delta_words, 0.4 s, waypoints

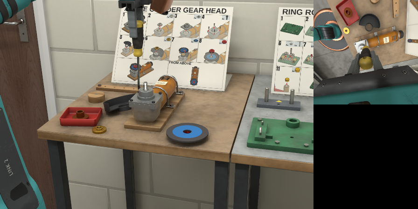R -65 268 1196, 0 100 -1, 36 0 93, 31. Camera 532, -1 38 93, 100 3 0

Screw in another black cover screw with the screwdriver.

R left 1 ccw 58 close 9
